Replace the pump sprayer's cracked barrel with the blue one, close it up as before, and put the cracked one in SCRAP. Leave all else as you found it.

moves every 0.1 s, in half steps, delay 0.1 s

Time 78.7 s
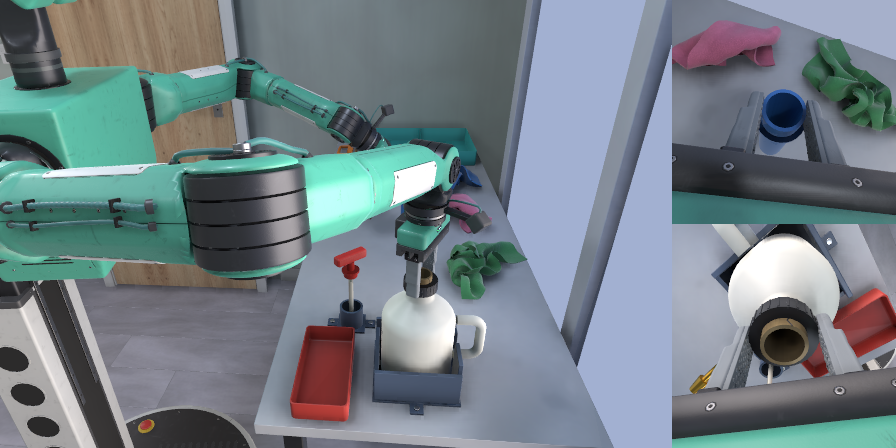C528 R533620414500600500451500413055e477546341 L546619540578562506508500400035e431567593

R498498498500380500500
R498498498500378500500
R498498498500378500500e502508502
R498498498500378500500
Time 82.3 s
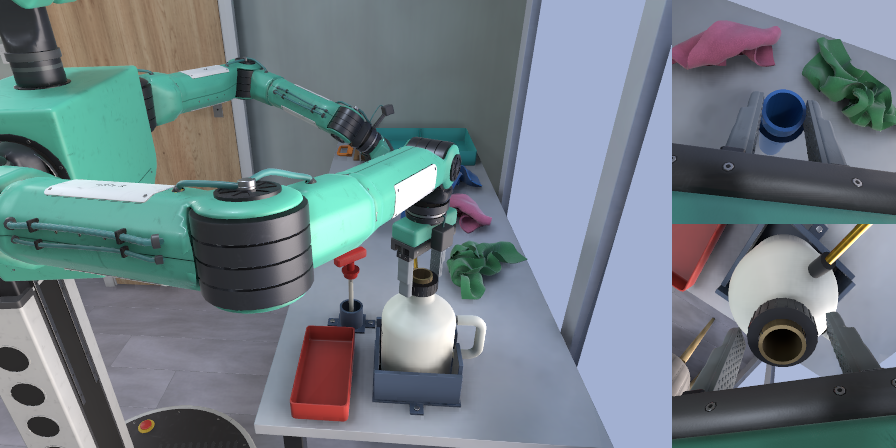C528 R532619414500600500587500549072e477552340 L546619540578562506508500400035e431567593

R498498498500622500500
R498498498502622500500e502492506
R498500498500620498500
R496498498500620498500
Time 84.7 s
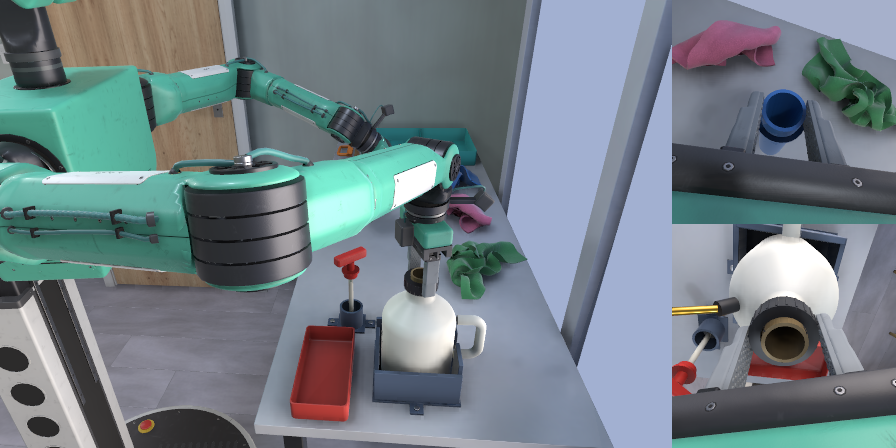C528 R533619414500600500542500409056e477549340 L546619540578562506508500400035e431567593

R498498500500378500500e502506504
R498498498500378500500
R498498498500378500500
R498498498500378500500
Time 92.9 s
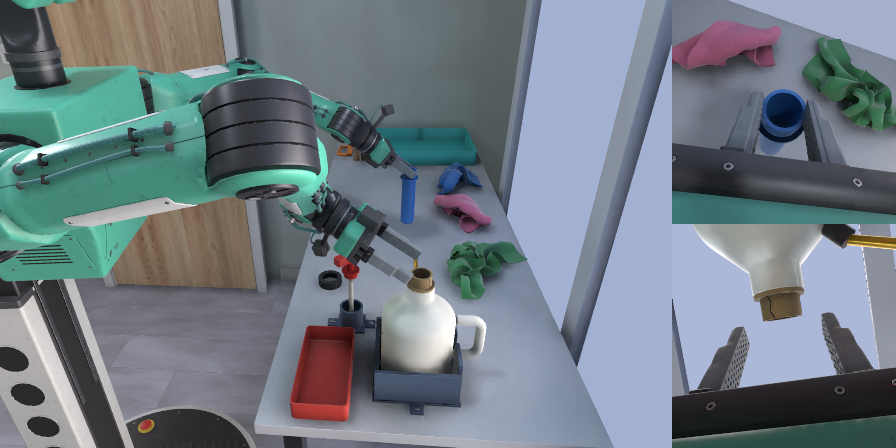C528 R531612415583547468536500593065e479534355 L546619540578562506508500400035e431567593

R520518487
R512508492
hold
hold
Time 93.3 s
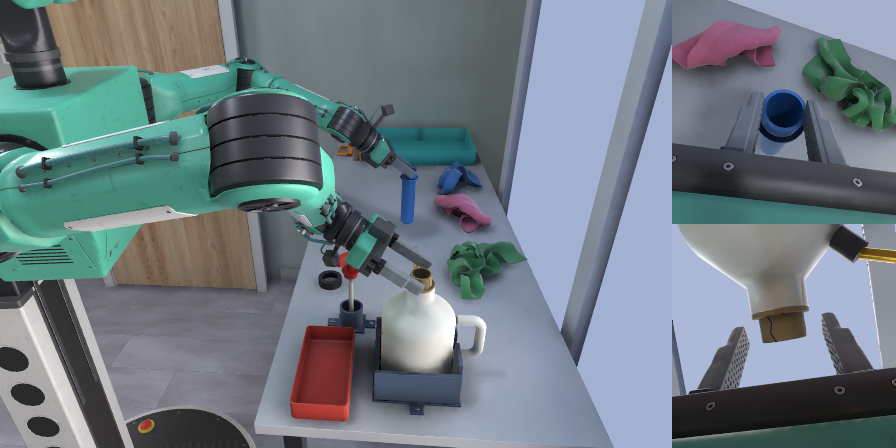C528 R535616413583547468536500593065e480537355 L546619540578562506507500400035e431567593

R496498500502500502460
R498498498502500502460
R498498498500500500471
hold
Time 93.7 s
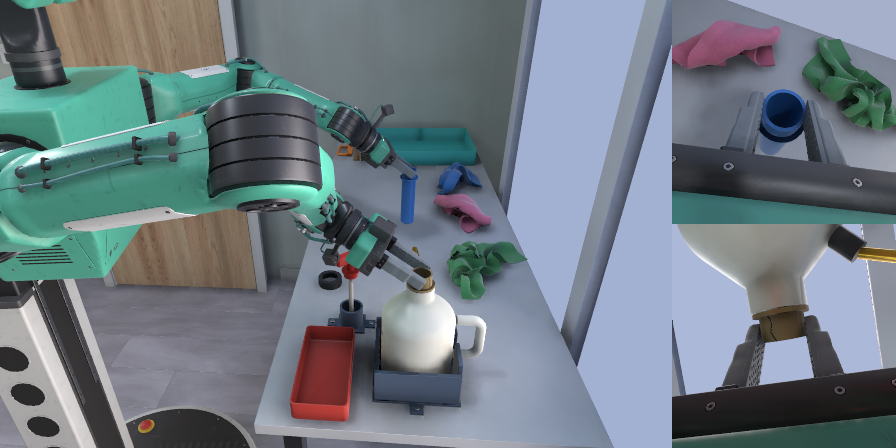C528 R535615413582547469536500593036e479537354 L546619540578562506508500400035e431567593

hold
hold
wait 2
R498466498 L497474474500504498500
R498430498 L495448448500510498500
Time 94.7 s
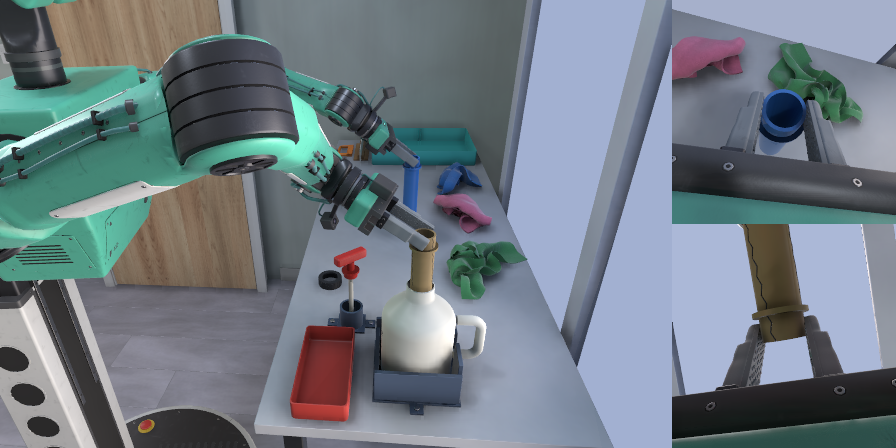C528 R534590413582548469536500593036e472522349 L545600521579562496495500400035e437560589

R482416488502510508500e472454487 L489412402500520500500
R461460475508520518500e480474485 L489414400500520500500
R433516460519532532500e489502472 L489420394500520500500
R409558448527544543500 L489428386500522500500
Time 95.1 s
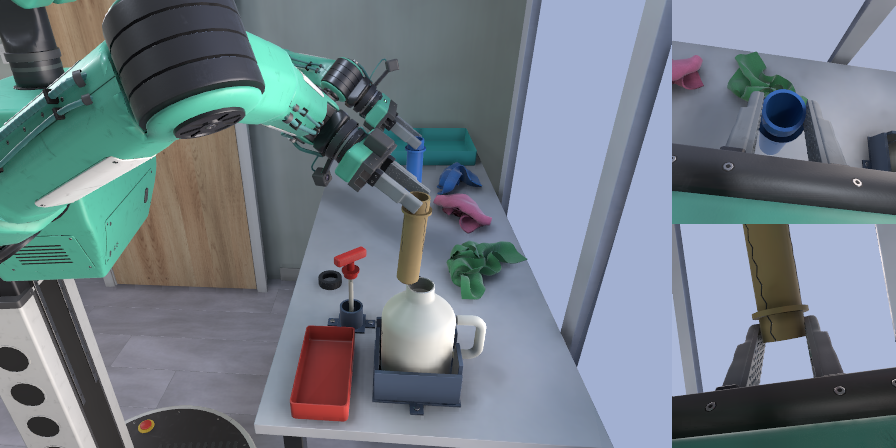C528 R526580409570561462548499588036e467516344 L543583500577562485480500402035e446553583

R396578445533548547500 L489442380500524500500
R395584449537550547500 L487454376500524500500e554474443
R399588453541552543500 L485466372498526498500e554476437
R403594461545552539500 L484480368500526498500
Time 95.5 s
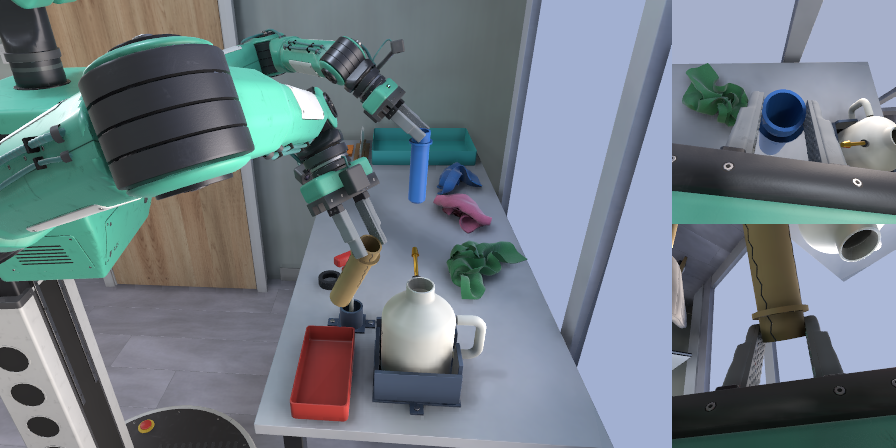C528 R505598399531588464576499565036e466527331 L541573474573562471463500407035e457546571

R415600470551552535500 L484492368500526500500
R431606480555552531500e458590409 L484496368500526500500
R448612489557550524500e450592415 L484500370498526500500
R460614499559550518500e442598420 L482500370498526500500
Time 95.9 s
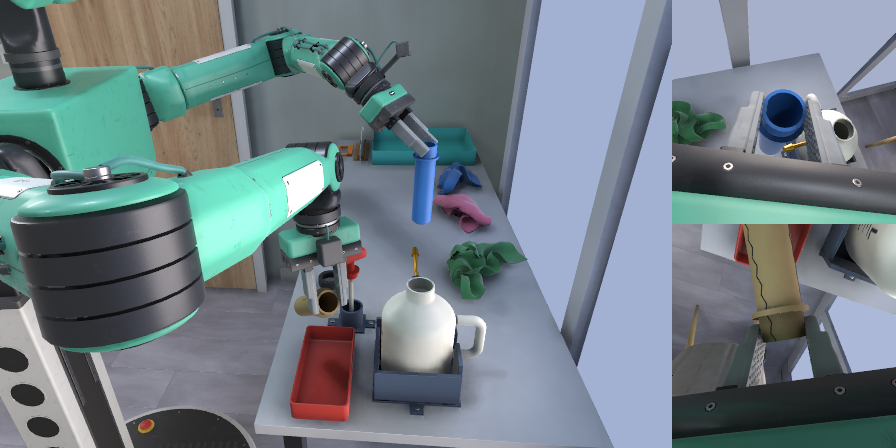C528 R491621394502600496595499532036e457545312 L539572445566562458446500416035e468545555

R474616507560550512500e436598428 L480500370498526500500
R486616510558548508500 L481504376500526500500
R494598510548540503500 L485518404500520498500
R500572510536532499500 L490526438500514498500
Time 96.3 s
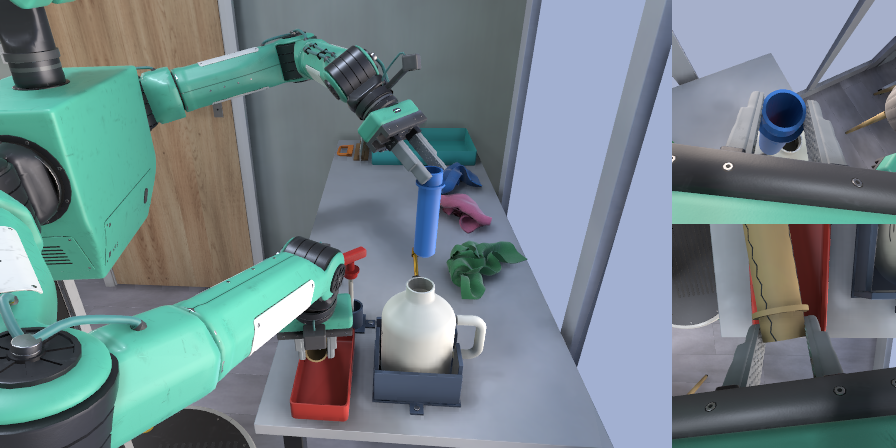C528 R488644395500593536600500498036e444564299 L536574419557563447432501427035e476546537

R500538510520518497500 L493520474
R498512506 L496506496498502500500
hold
L498496504
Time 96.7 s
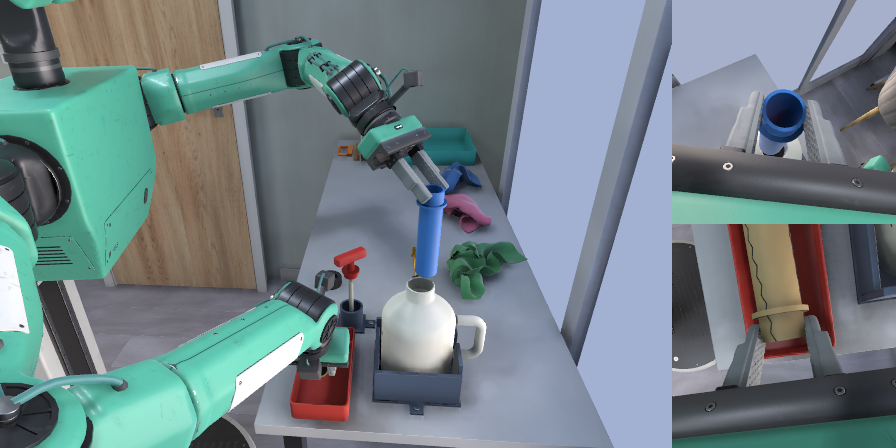C528 R488650396504590543599500490036e441568297 L536577416556562445430500429035e478548535

hold
hold
R498500504 L498498506
hold
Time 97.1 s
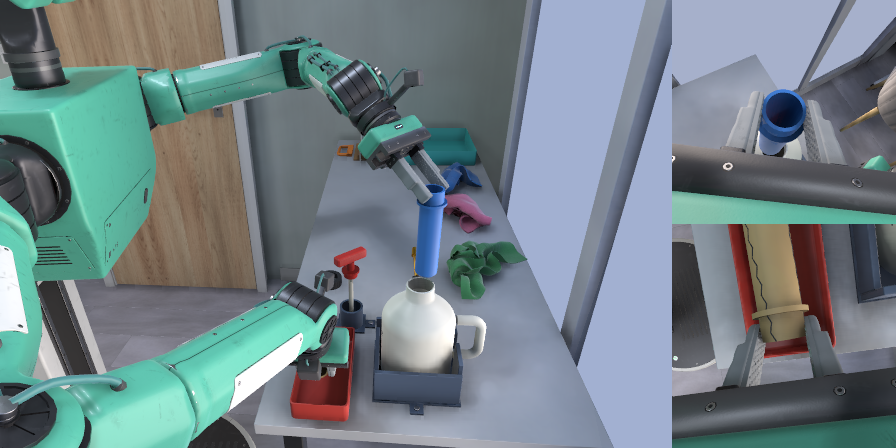C528 R488650396504590543599500490036e441568297 L536577416556562445430500429035e478548535

hold
hold
hold
L490510496
L484522492
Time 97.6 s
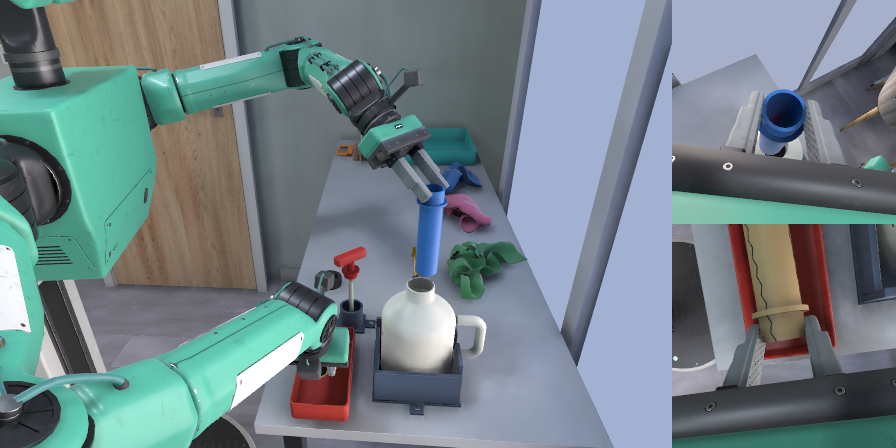C528 R488650396504590543599500490036e442568297 L536577416556562445430500429035e478548535

L484528494
L490530500
L496534502
L498540502
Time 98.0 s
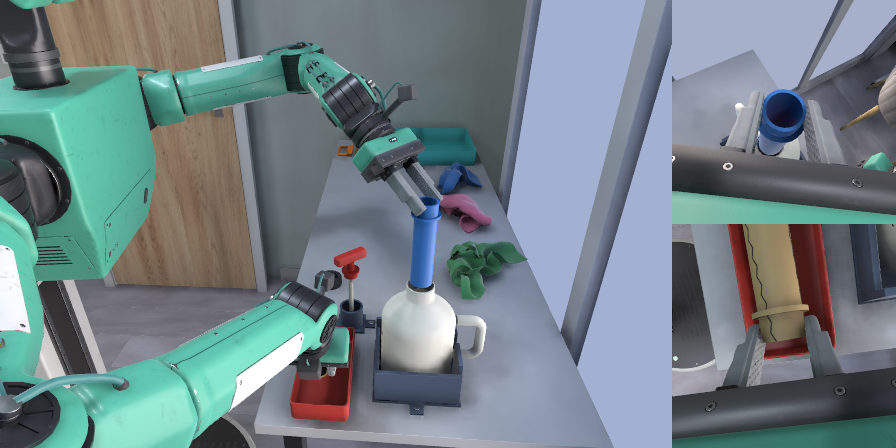C528 R488650396504590543599500490036e442568297 L533584415556562445430500429035e478552535

L496558502
L496578502
L498588502
L498588502
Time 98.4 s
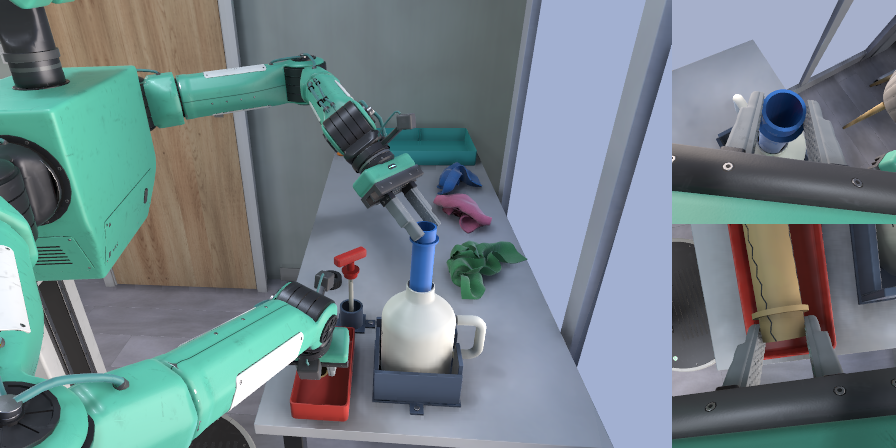C528 R488650396504590543599500490036e442568297 L534598415556562445430500429035e479562535

L496576502
L496562504
L496538502
L496520502
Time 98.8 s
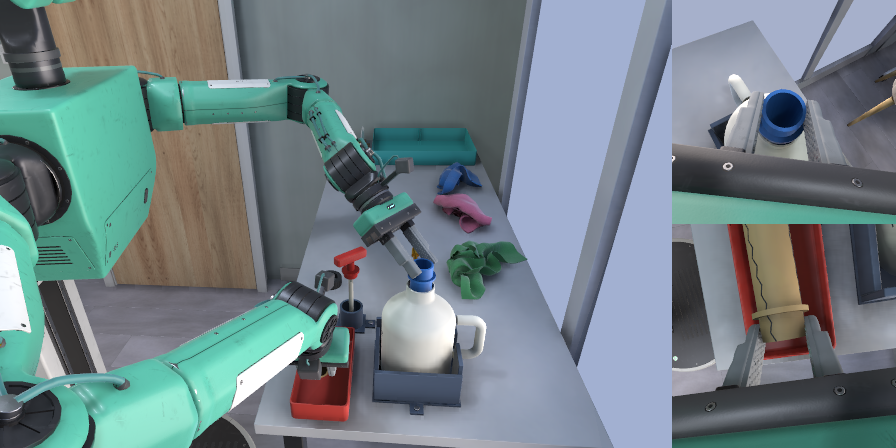C528 R488650396504590543599500490036e442568297 L534614415556562445430500429035e479570534

L498508502
hold
hold
L498500502500500502522
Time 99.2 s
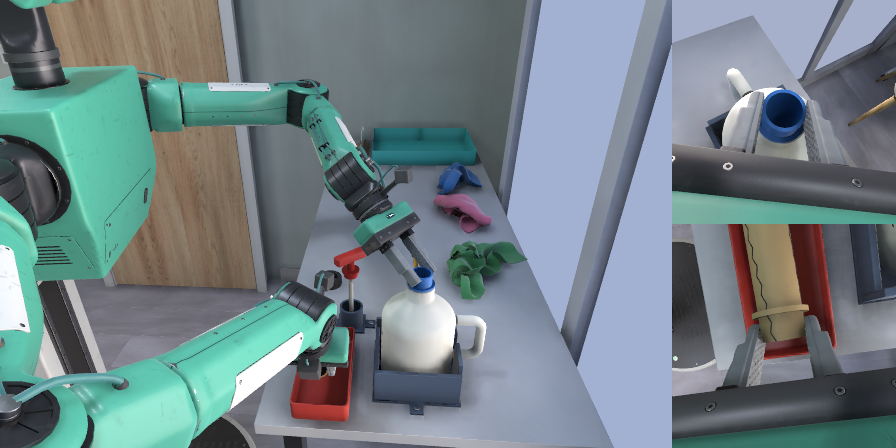C528 R488650396504590543599500490036e442568297 L534616415556562445430500429035e478571534

hold
L496498502500500500500
L496496502
L496492504
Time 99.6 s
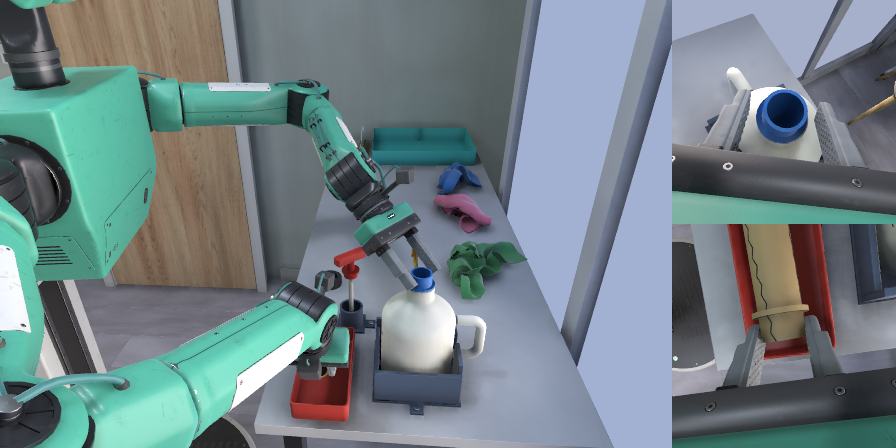C528 R488650396504590543599500490036e442568297 L534616415556562445430500429057e479571534

L490468512500498500500
L479448531502488504522
L466458565510460514500
L455486597517432524500
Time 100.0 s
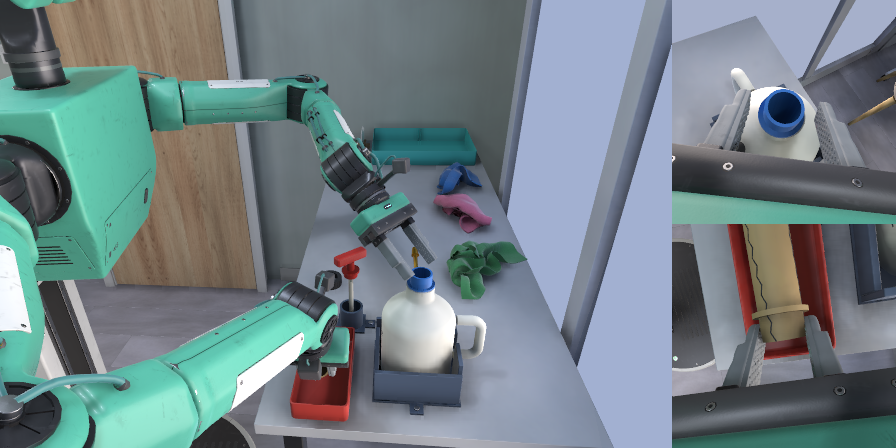C528 R488650396504590543599500490036e442568297 L531609419558565450435499424070e478566537

L449512615517414532500e502474498
L447528619515406536500
L443532620509404538500
L439534618501404540500
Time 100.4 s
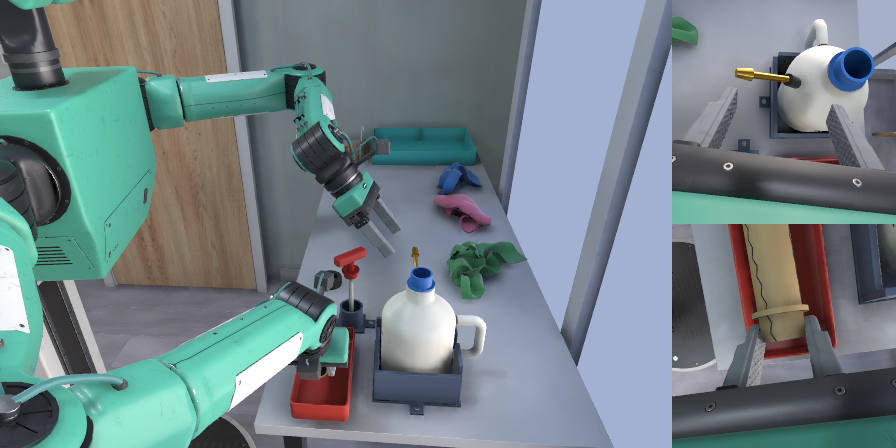C528 R488650396504590543599500490036e442568297 L520612442558581495492499400079e478563538

L437532616495404538500
L437532610489404536500
L437532606481402535500
L437534602477404531500e452546587
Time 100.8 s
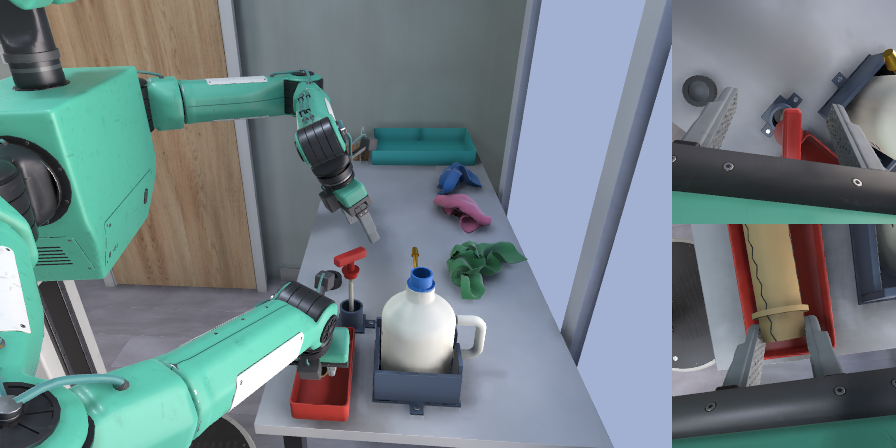C528 R488650396504590543599500490036e442568297 L507619466528594519558499419079e473571549

L439544596473406525500e439548596
L444560588470412519500e425552600
R498498502 L456588569476430513500
L469608547482452506500
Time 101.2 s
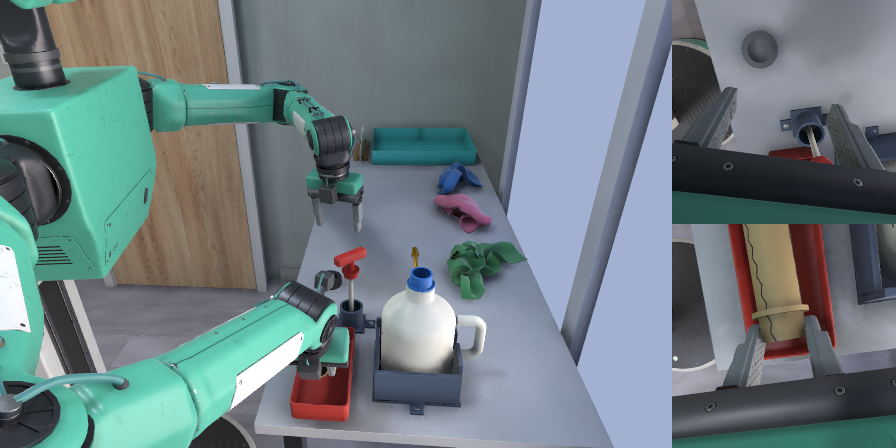C528 R488650396504590543599500490036e442568297 L495630485503600507596500472079e458582569

L481622527488470502500
L490622514494484500500
L494604506498494500500
L496578502
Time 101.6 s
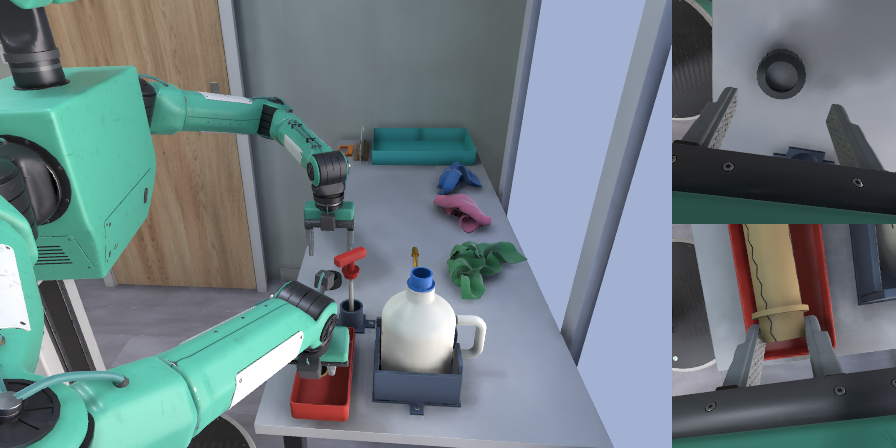C528 R488650396504590543599500490036e442568297 L492656490500600500600500491079e450594572

L496542502
L498512500
hold
hold
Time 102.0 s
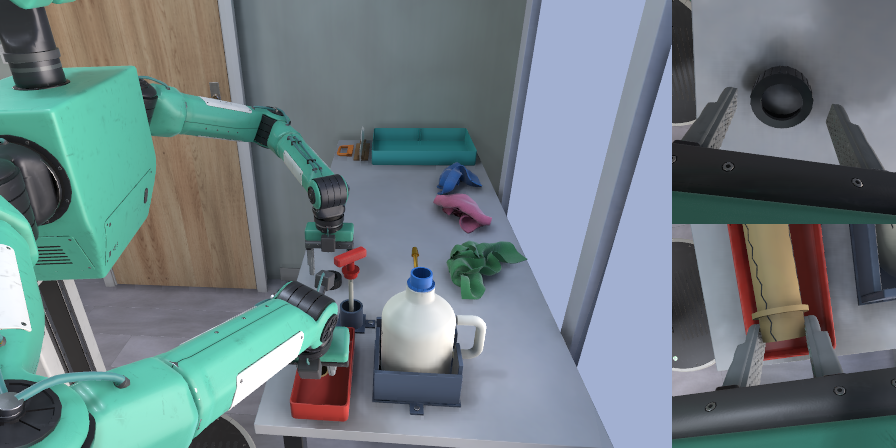C528 R488650396504590543599500490036e442568297 L492664490500600500600500491079e449596572

hold
hold
L496514500
L494528498
L494528498e502508494
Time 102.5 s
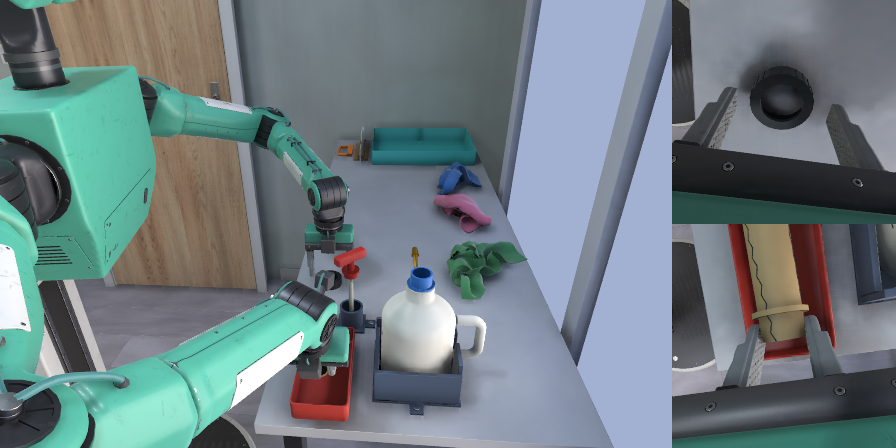C528 R488650396504590543599500490036e442568297 L491667490500600500600500491079e449598571

L498520500
hold
L498502500
hold
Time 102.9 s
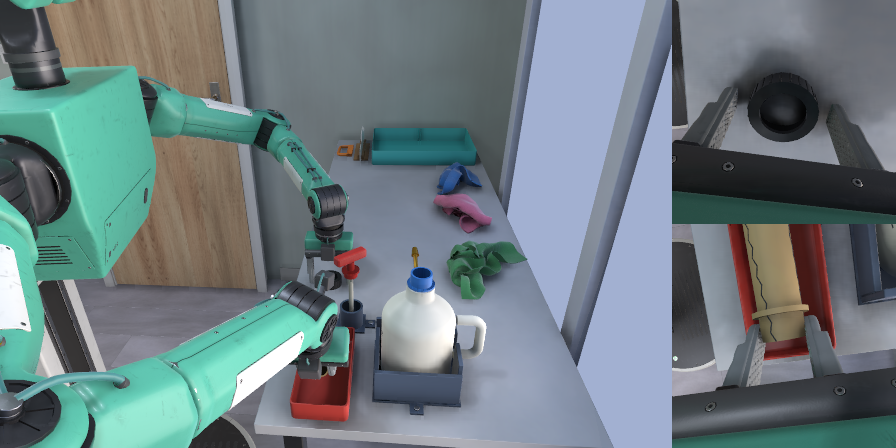C528 R488650396504590543599500490036e442568297 L491670490500600500600500491079e449598571

L498500500500500500464
hold
hold
hold
hold
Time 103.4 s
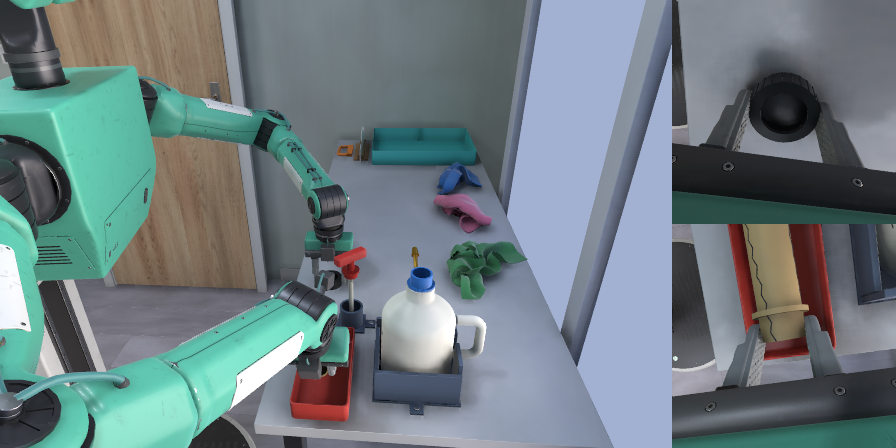C528 R488650396504590543599500490036e442568297 L491670490500600500600500491055e449598571

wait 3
L498462502500494500500
L498424502500482500500
L500390500500448500500
L500374498500414502500
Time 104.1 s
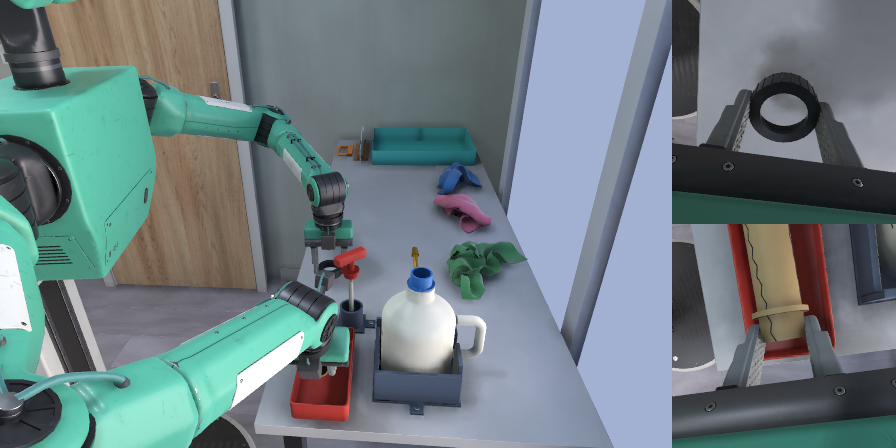C528 R488650396504590543599500490036e442568297 L491656490500600500600500509055e450594573

L504368490500396502500e520464495
L509374480502388502500e534462481
L519386465502384502500e545468463
L527402449502384502500e555476445
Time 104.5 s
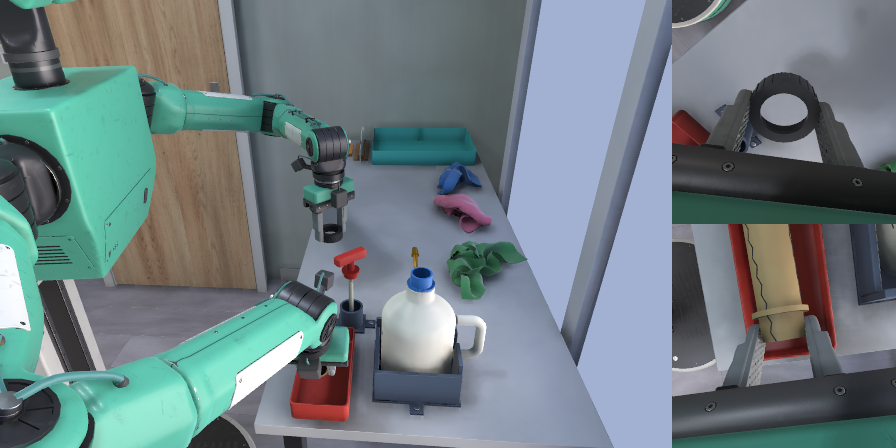C528 R488650396504590543599500490036e442568297 L494630486500600500562500578055e456587570

L540426425502386500500e566480422
L549446405500386500500e572462410
L557458392500388500500e569464398
L559464388500390500500e563460390
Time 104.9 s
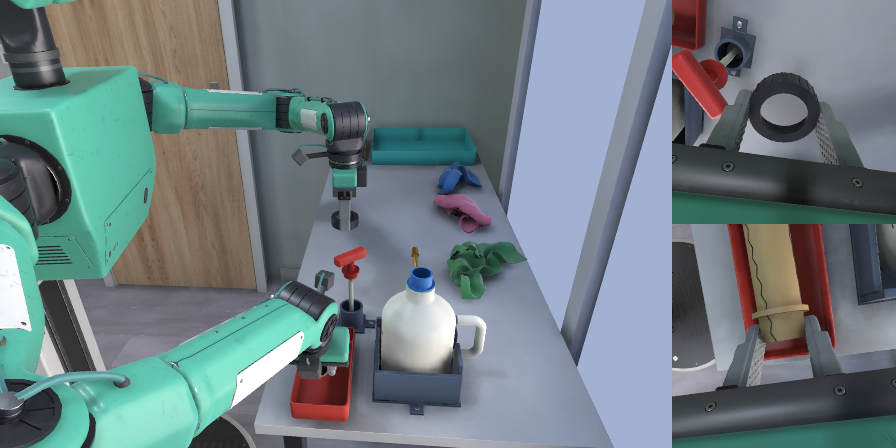C528 R488650396504590543599500490036e442568297 L504617467499600500483500599055e470580551

L559468386500390500500e555458386
L561468386500390498500e547464379
L561470386500390498500e537474375
L561470388500390498500
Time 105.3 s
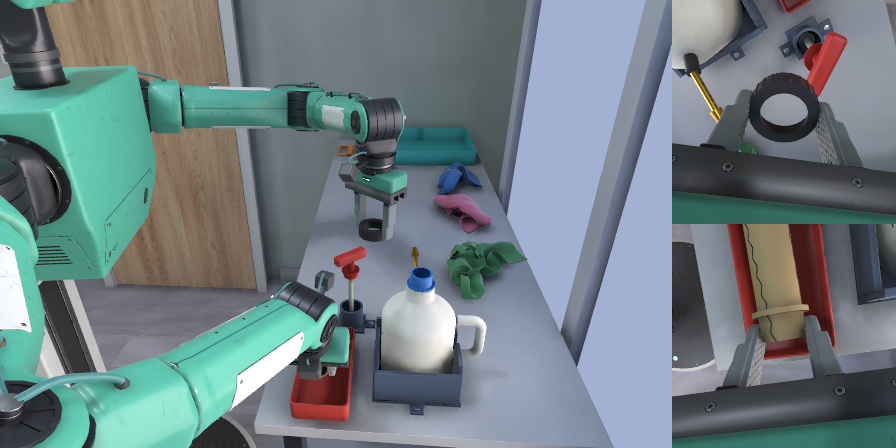C528 R488650396504590543599500490036e442568297 L518610442499600500417499556055e481572526

L561470388500390498500
L559474390500394498500
L546494413500412498500
L532512441500438498500
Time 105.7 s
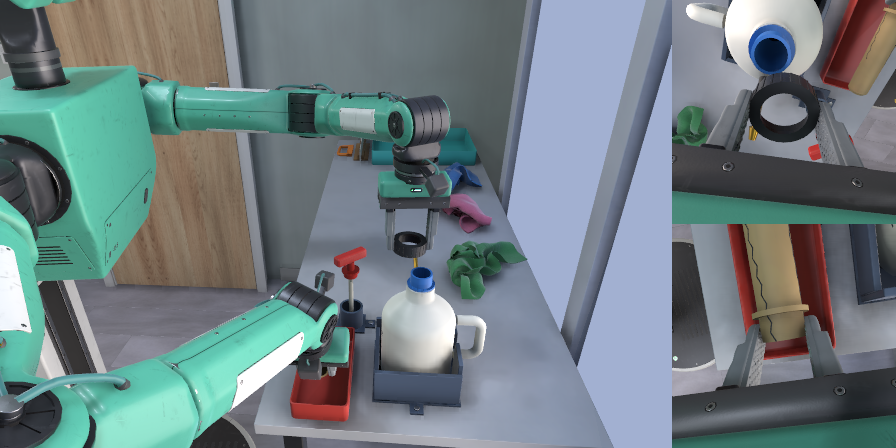C528 R488650396504590543599500490036e442568297 L530606420499600500401499485055e483568498

L517514474500468498500
L506506494500488498500
hold
hold
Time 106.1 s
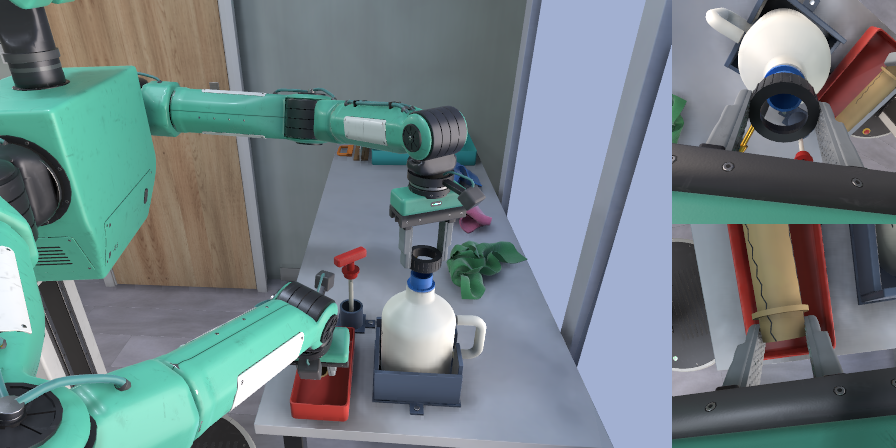C528 R488650396504590543599500490036e442568297 L533608416500600500405500470055e482568493

hold
hold
hold
L498500504
hold
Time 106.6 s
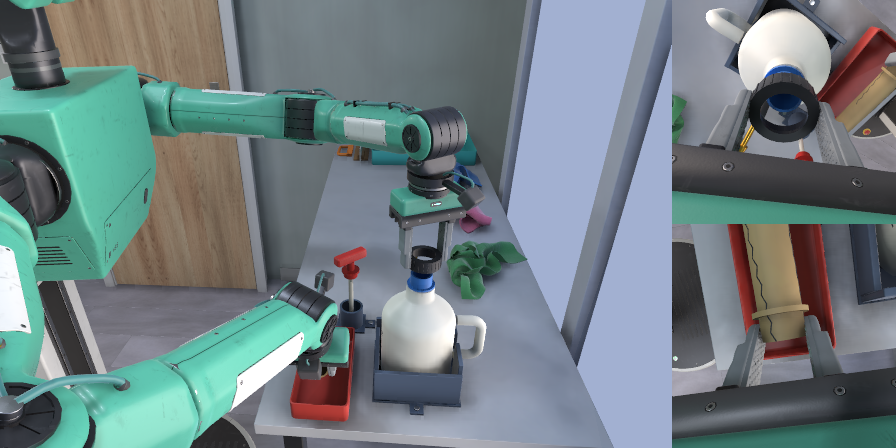C528 R488650396504590543599500490036e442568297 L533608416500600500405500470055e482568493

hold
hold
L494512504
L494528506502500498500e500510500
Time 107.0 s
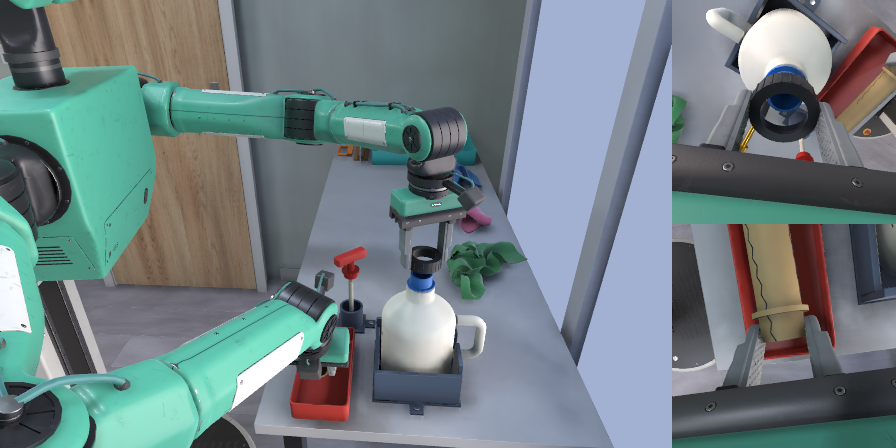C528 R488650396504590543599500490036e442568297 L532609416500600500404500470055e482569493

L496534506e498514502
L496530502e498516498
L496524502e498516496
L498518502e498510496
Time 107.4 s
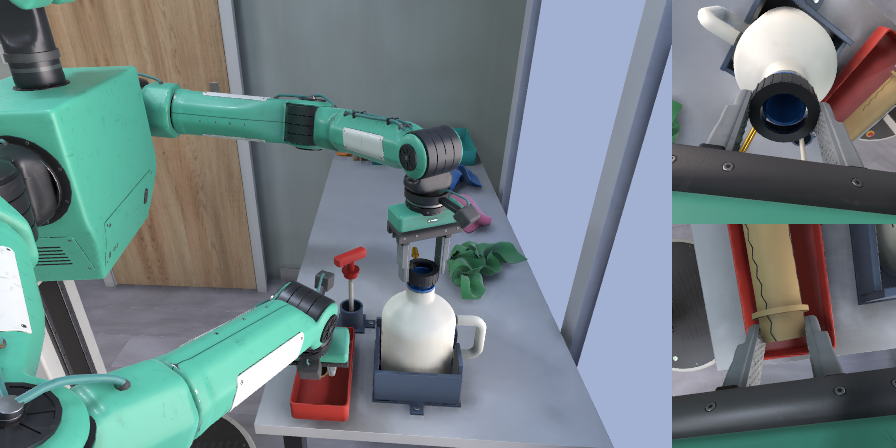C528 R488650396504590543599500490036e442568297 L532616416501600501405501470055e482572494

L498514502
L496514502
hold
hold
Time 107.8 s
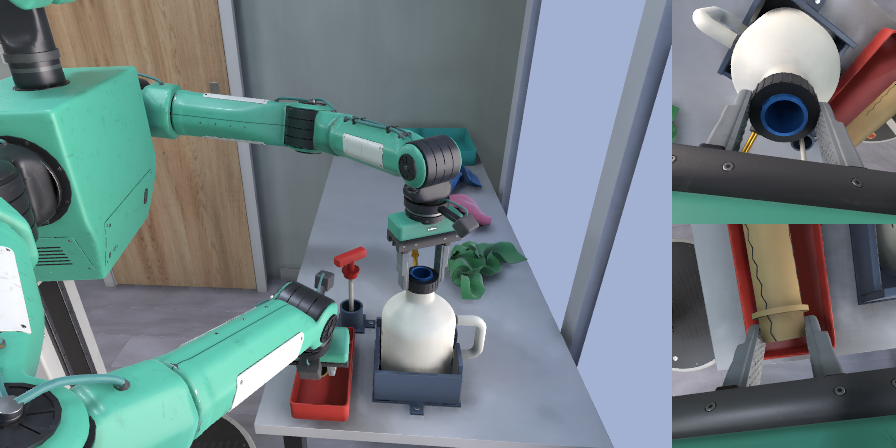C528 R488650396504590543599500490036e442568297 L532619416501600501405501470055e482573495

hold
L498502502500550500500
L498502502500600500500
L498500502500620498500e500490502
L496500502498622500500
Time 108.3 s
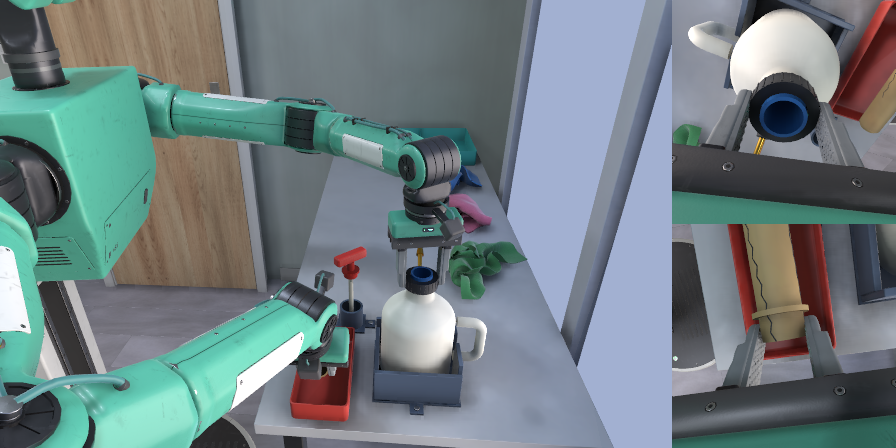C528 R488650396504590543599500490036e442568297 L532619416501600501401501516055e482573495

L498500502498622500500
L498500502498622500500e500492502
L498500500498622500500
L498500500498622500500
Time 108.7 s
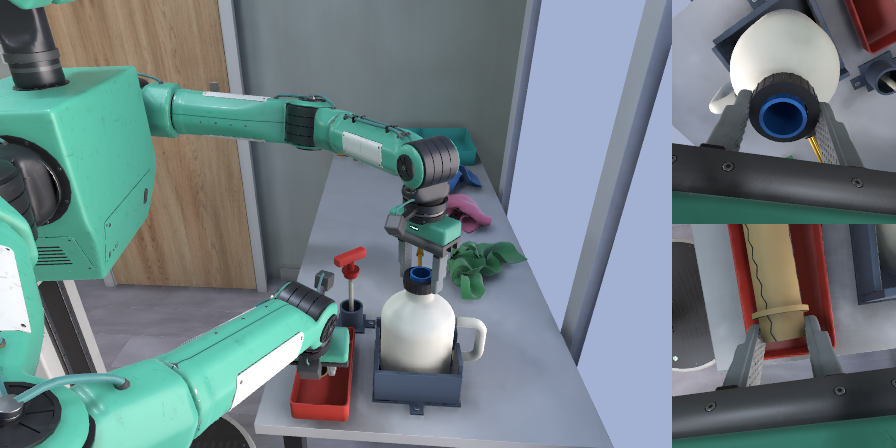C528 R488650396504590543599500490036e442568297 L532619416502600500451501587055e483571496

L498500500498622500500
L498500502498622500500e500496496
L496500502496622500500
L496500502496622500500
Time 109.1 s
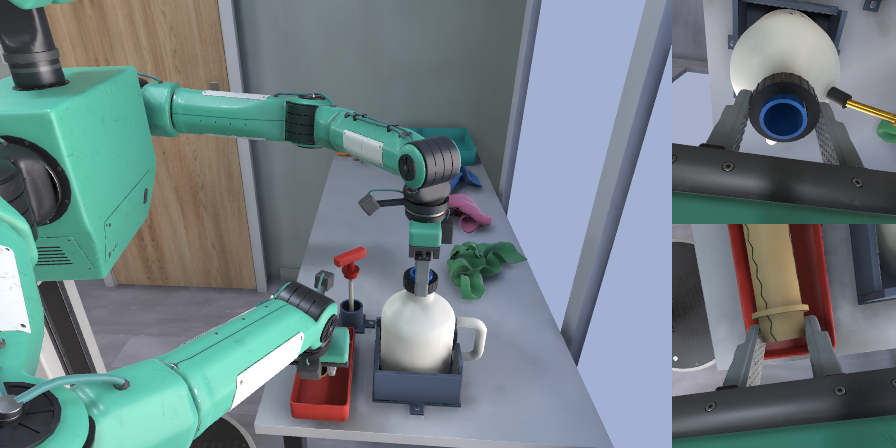C528 R488650396504590543599500490036e442568297 L532619416501600499538500593055e483570496

L496500500498622500500e500496492
L496500500498622500500
L496500500498622500500
L496500502496622500500e502496492
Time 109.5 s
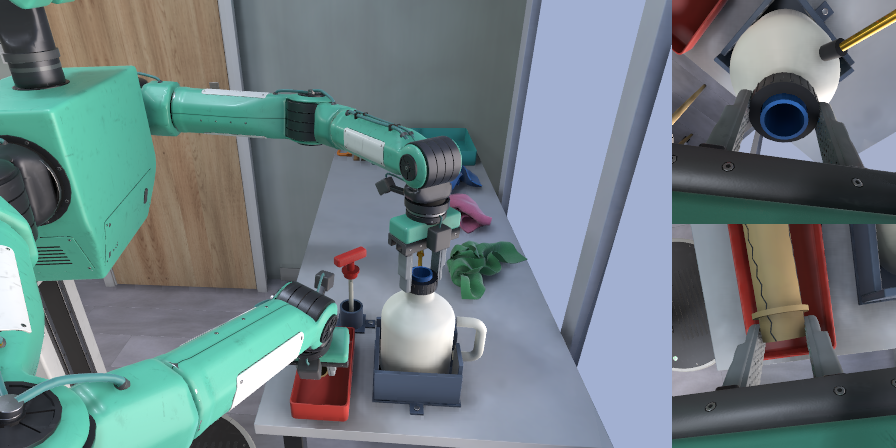C528 R488650396504590543599500490036e442568297 L532619416500600500596500529055e483569495

L496500502496622500500
L496500502498622500500
L498502502498622500500e500496492
L498500502498622502500
